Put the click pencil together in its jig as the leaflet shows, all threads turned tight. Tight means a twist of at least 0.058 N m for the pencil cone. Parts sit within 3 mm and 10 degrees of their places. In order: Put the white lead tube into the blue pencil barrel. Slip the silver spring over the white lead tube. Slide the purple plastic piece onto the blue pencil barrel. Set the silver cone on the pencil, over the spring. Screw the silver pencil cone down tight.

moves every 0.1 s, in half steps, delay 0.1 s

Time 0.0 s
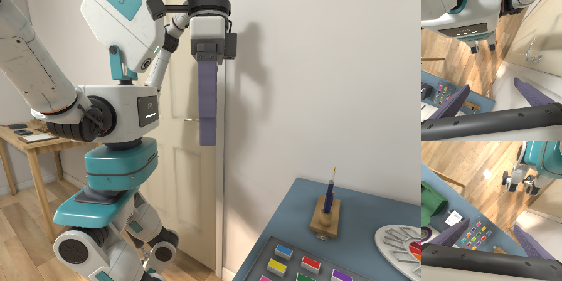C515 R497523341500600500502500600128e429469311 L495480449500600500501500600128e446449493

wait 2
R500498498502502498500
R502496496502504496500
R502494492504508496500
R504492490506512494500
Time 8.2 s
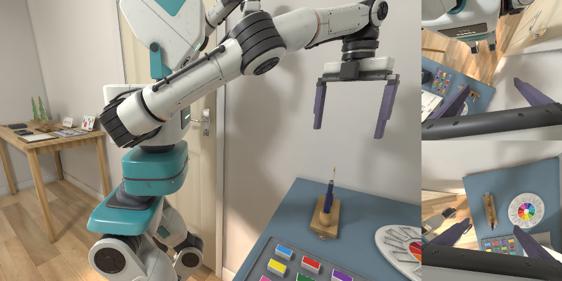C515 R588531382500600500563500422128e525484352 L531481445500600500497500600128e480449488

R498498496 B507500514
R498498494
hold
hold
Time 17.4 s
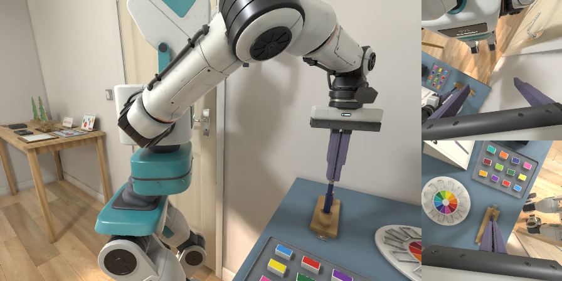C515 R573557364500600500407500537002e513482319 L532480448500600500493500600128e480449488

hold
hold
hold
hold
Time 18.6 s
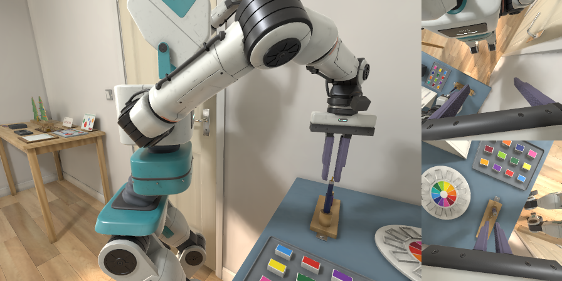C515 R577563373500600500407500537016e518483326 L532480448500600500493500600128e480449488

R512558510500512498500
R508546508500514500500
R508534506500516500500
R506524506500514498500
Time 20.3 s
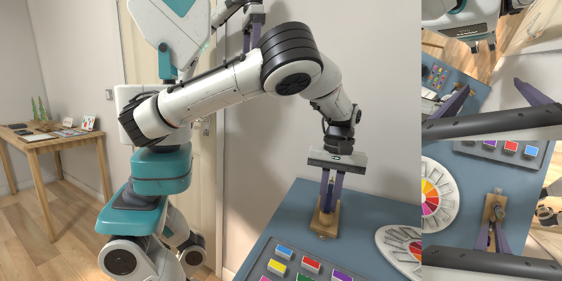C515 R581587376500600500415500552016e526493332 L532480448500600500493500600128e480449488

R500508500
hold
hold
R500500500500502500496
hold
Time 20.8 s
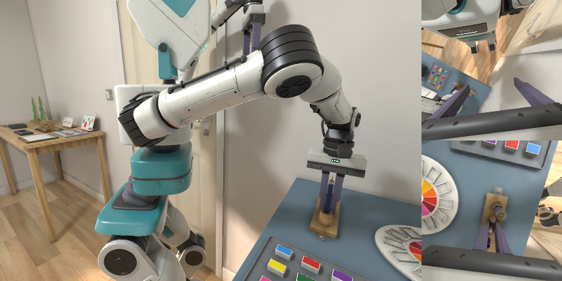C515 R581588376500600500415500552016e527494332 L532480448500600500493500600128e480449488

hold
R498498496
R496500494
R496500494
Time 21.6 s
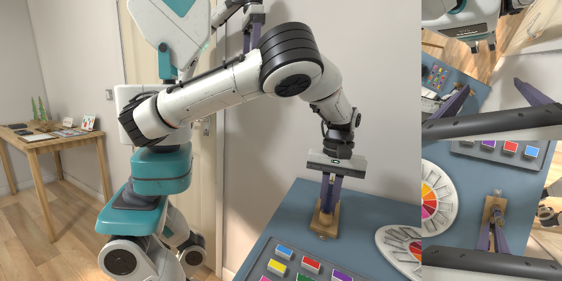C515 R580588375500600500415500553012e526493330 L532480448500600500493500600128e480449488

hold
R502500502
R502500504
R502500504
R502500502
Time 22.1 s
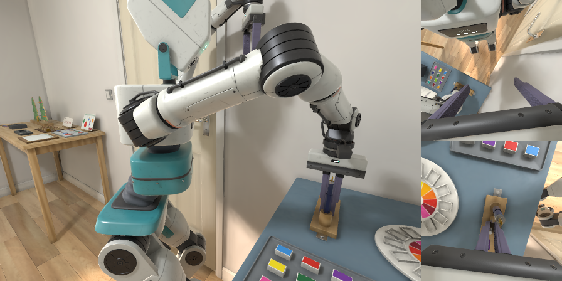C515 R580588376500600500415500553012e526493331 L532480448500600500493500600128e480449488

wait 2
R500500502
R500500502500500500495
hold
R500500500500500500495
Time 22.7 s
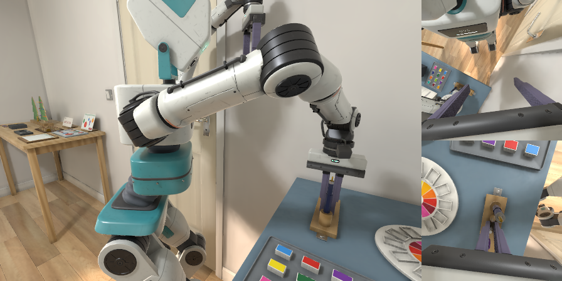C515 R580588376500600500415500553012e527493331 L532480448500600500493500600128e480449488

hold
R500500500500500500497
hold
hold
hold
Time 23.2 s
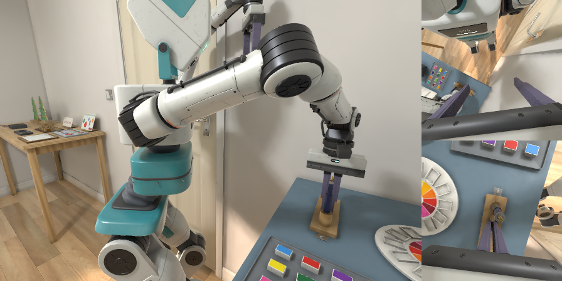C515 R580588376500600500415500553006e527493331 L532480448500600500493500600128e480449488

hold
hold
R500484500
R500466500
R500448500
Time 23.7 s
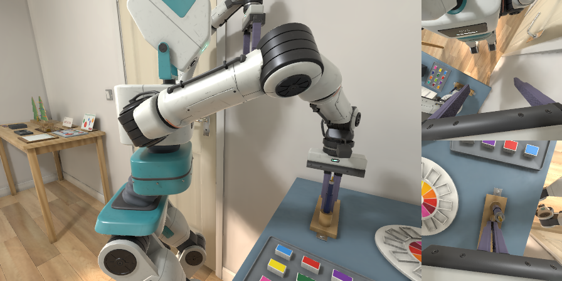C515 R580587376500600500415500553006e526493331 L532480448500600500493500600128e480449488

R500436500
R502426500500496500500
R500422498500494500500e484466502
R496420494500494500500e480466500
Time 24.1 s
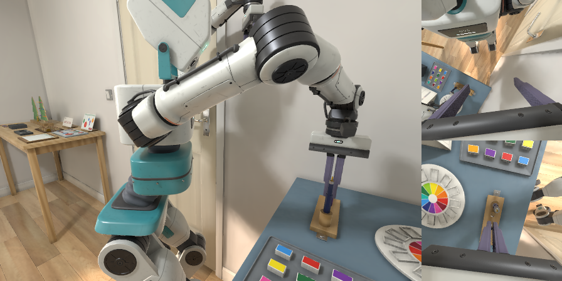C515 R580573376500600500414500552006e523488330 L532480448500600500493500600128e480449488

R490420488500492502500e478470494
R483430474500490502500
R477444461500490500500
R473466457500492500500
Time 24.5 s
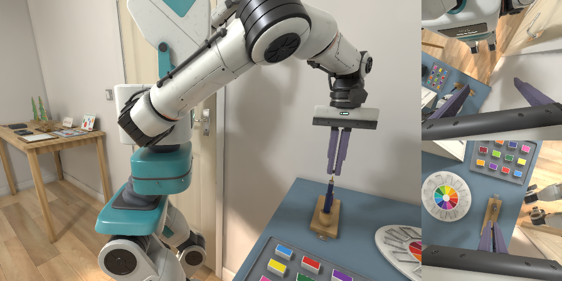C515 R578555372500600500411500546006e516480326 L532480448500600500493500600128e480449489

R475484459500492502500
R481496468500490502500
R486500478498492500500
R490500486498494500500
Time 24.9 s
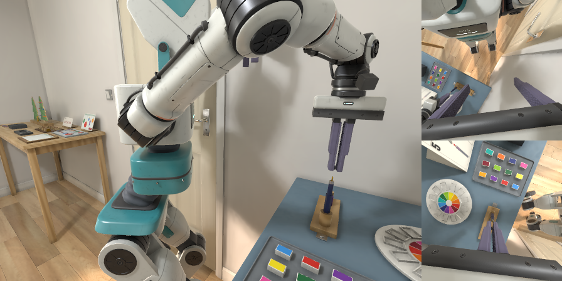C515 R573551364500600501408500539006e511480319 L532480448500600500493500600128e480449489

R494500492
R498502496500498500500
hold
hold
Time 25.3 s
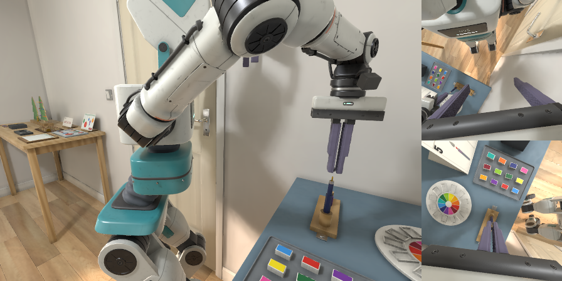C515 R572551362500600500407500537006e511480318 L532480448500600500493500600128e480449489

R500508502
R500514502
R502516500
R502514500
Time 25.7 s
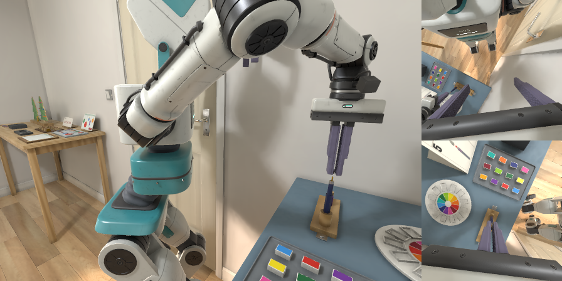C515 R572553362500600500407500537006e511481318 L532480448500600500493500600128e480449489

R500510500
hold
hold
hold
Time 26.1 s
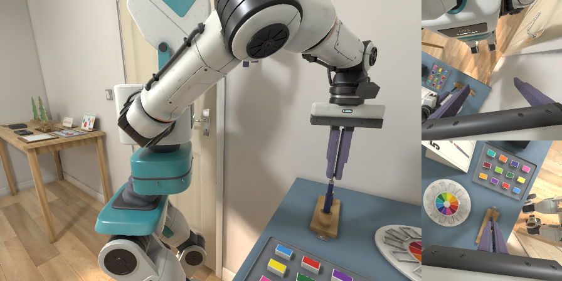C515 R572555362500600500407500537006e511481318 L532480448500600500493500600128e480449489

R500506500
R500514500
R500514500
R500508500500500500521
R500504500
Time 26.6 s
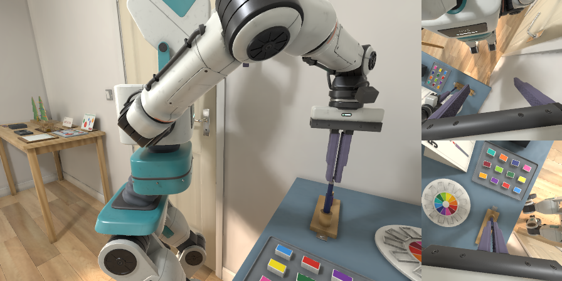C515 R572557362500600500407500537006e512482317 L532480448500600500493500600128e480449489

hold
hold
hold
hold
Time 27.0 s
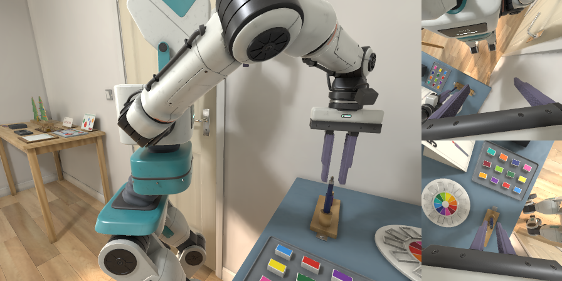C515 R572558362500600500407500537027e512482317 L532480448500600500493500600128e480449489

hold
hold
R510496522
R521498544
R531516559
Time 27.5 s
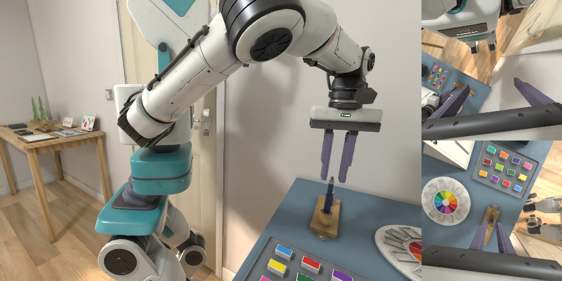C515 R574557367500600500407500537027e515482321 L532480448500600500493500600128e480449488

R539536563
R541552559
R539562551
R535558541
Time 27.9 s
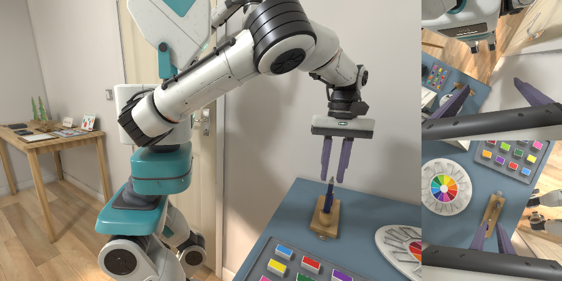C515 R582568380500600500407500537027e525487334 L532480448500600500493500600128e480449488

R529548533
R519534524
R514524518
R510514510
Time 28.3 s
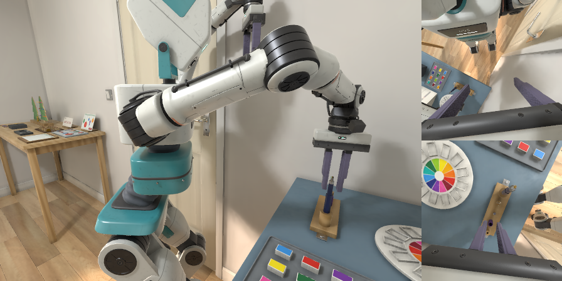C515 R587576386500600500407500537027e530492341 L532480448500600500493500600128e480449488

R504508504
R502502502
hold
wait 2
R500520498
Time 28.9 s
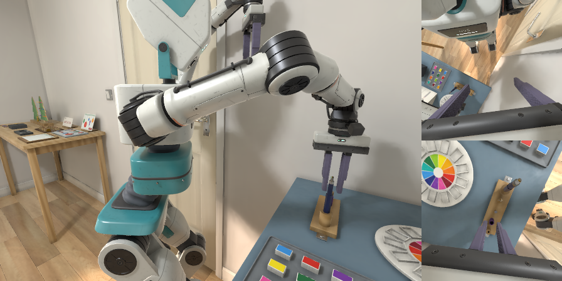C515 R588577387500600500407500537027e530493342 L532480448500600500493500600128e480449489

R500540498
R500540500
R500526500
R500516500
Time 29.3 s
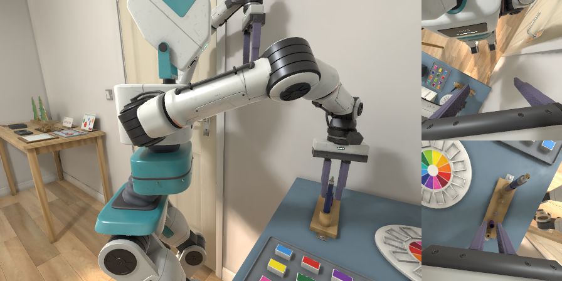C515 R588584386500600500407500537027e531496342 L532480448500600500493500600128e480449489

R500510500
R500504500
hold
R500500500500500500473
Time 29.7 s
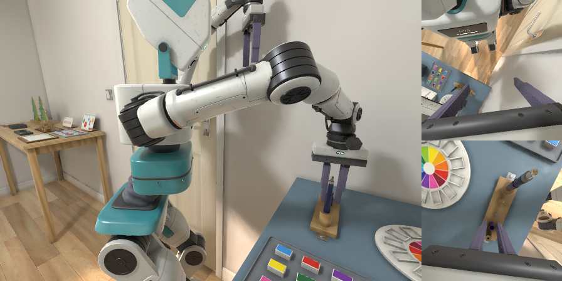C515 R588586386500600500407500537027e531497342 L532480448500600500493500600128e480449489

hold
hold
hold
hold
hold
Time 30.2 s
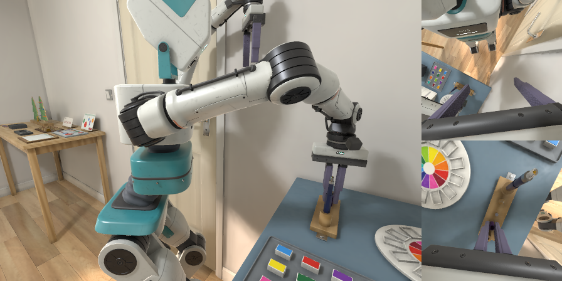C515 R588586386500600500407500537015e532497342 L532480448500600500493500600128e480449489

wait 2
R500484500
R500466500
R500448500
R500436500e488468504
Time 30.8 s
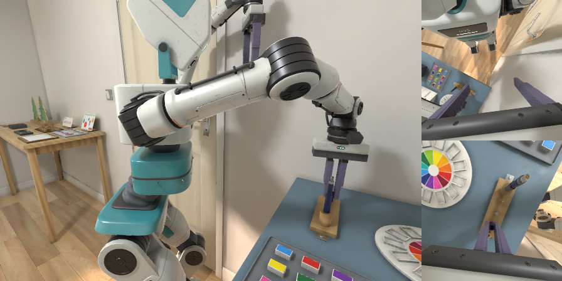C515 R588581386500600500407500537015e531495341 L532480448500600500493500600128e480449489

R500424500
R498416500
R496410496
R492410488
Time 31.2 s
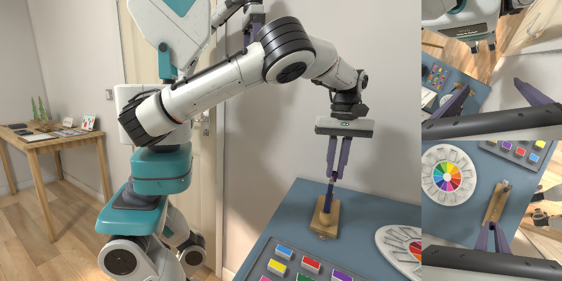C515 R588561386500600500407500537015e527486342 L532480448500600500493500600128e480449488

R481420470
R467434453
R459458443
R457480439
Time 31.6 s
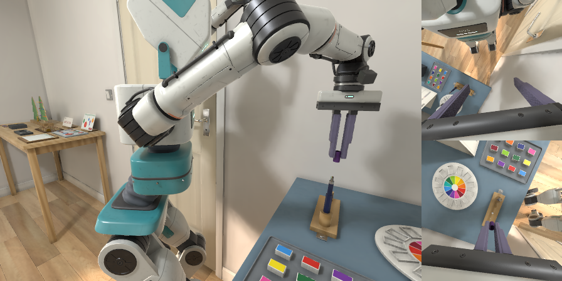C515 R583547378501600500407501537015e522480337 L532480448500600500493500600128e480449488

R461496443
R467502453
R475502465
R482502478
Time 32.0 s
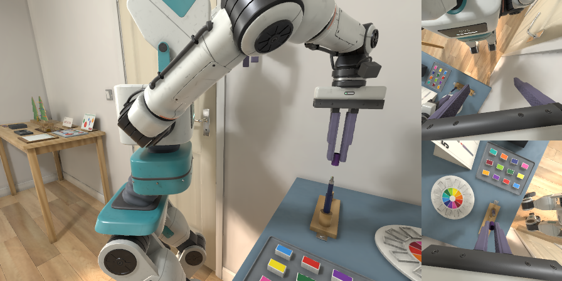C515 R574546367501600500407501537015e514479324 L532480448500600500493500600128e480449488

R490500486
R494500492
hold
hold
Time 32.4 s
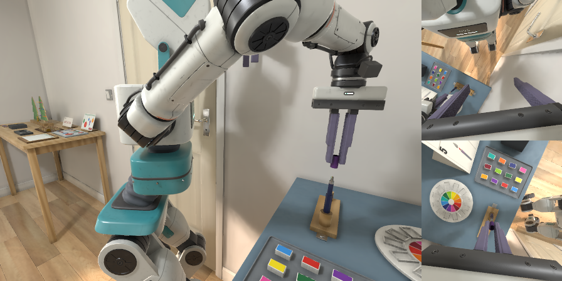C515 R572546364500600500407500537015e511479320 L532480448500600500493500600128e480449488

hold
R502522500
R502542500e504508496
R500540498e502508496
R500528500e500506496
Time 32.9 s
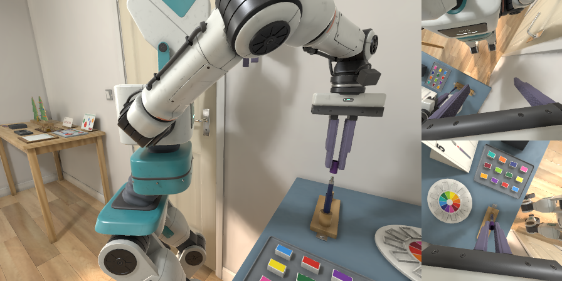C515 R573551364500600500407500537015e512480320 L532480448500600500493500600128e480449488

R500520500
R500514500
hold
hold
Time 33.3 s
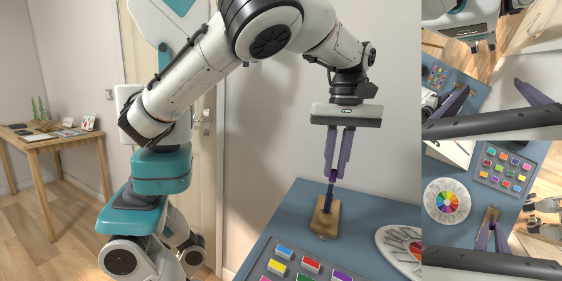C515 R573555364500600500407500537015e512481319 L532480448500600500493500600128e480449488

hold
R500500500
R500496500
R500494500
hold
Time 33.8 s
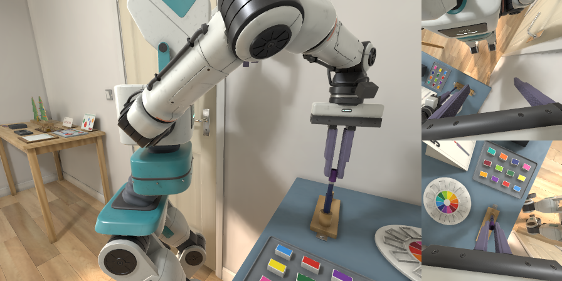C515 R573554364500600500407500537015e512481319 L532480448500600500493500600128e480449488

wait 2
R500502500
R498504500
R498506500
R500508500
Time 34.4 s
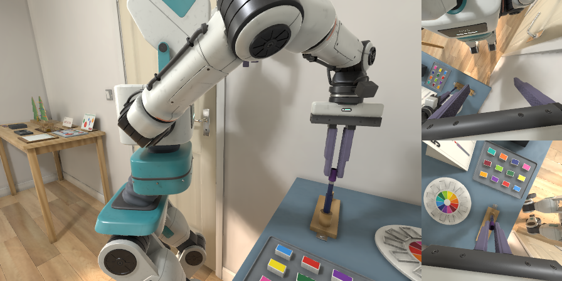C515 R572555364500600500407500537015e512481319 L532480448500600500493500600128e480449488

hold
hold
hold
R500502500
R500506500
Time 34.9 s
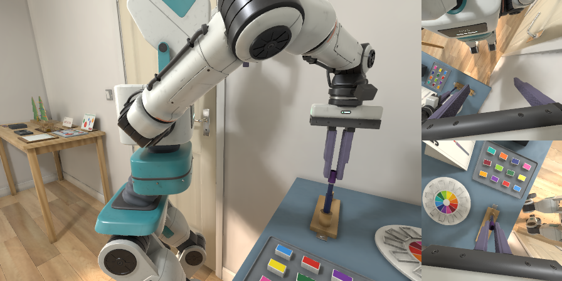C515 R572556364500600500407500537015e513481319 L532480448500600500493500600128e480449488

R500508500
R500508500
R500506500
hold
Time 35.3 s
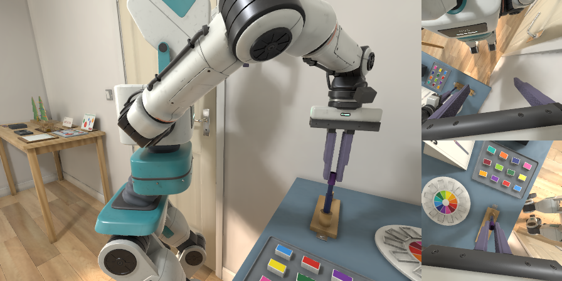C515 R572557364500600500407500537015e513482319 L532480448500600500493500600128e480449488

hold
hold
R500514500
R500528500
R500530500
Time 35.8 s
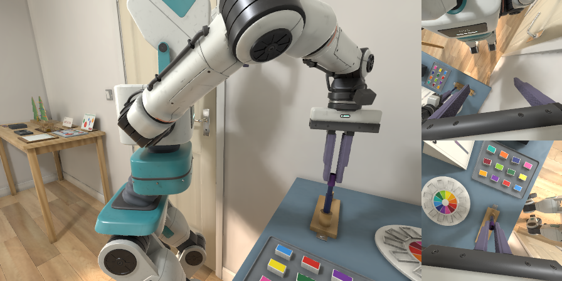C515 R572559364500600500407500537015e513482319 L532480448500600500493500600128e480449488

R500524500
R500516500
R500508500500500500512
hold
